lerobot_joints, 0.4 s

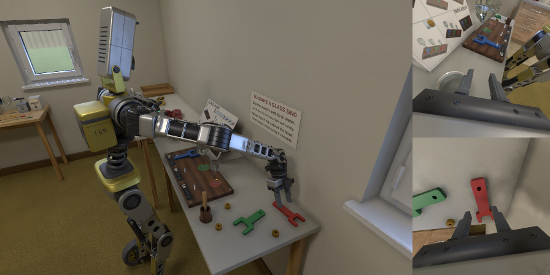R joints 79 53 -117 46 89 -59 96, 476 -587 56, -3 -34 -94, 100 -8 0, 46. L joints 69 71 -103 69 -21 76 -120, 401 345 131, 1 -87 -50, -100 -1 0, 35. Torso joints 464. Base. Camera -189 -976 746, 51 72 -46, 80 -60 -5
{"right_j1.pos": 78.9, "right_j2.pos": 53.2, "right_j3.pos": -117.5, "right_j4.pos": 46.5, "right_j5.pos": 88.9, "right_j6.pos": -59.3, "right_j7.pos": 95.6, "right_grip.pos": 42, "left_j1.pos": 68.7, "left_j2.pos": 70.6, "left_j3.pos": -102.6, "left_j4.pos": 69.2, "left_j5.pos": -21.1, "left_j6.pos": 75.5, "left_j7.pos": -120.3, "left_grip.pos": 32, "t1.pos": 463.6, "forward.pos": 0.0, "left.pos": 0.0, "turn_left.pos": 0.0}

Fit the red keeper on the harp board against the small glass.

{"right_j1.pos": 72.6, "right_j2.pos": 47.2, "right_j3.pos": -115.1, "right_j4.pos": 35.9, "right_j5.pos": 91.9, "right_j6.pos": -57.5, "right_j7.pos": 92.4, "right_grip.pos": 42, "left_j1.pos": 68.7, "left_j2.pos": 70.5, "left_j3.pos": -102.6, "left_j4.pos": 69.2, "left_j5.pos": -21.1, "left_j6.pos": 75.5, "left_j7.pos": -120.3, "left_grip.pos": 32, "t1.pos": 463.6, "forward.pos": 0.0, "left.pos": 0.0, "turn_left.pos": 0.0}
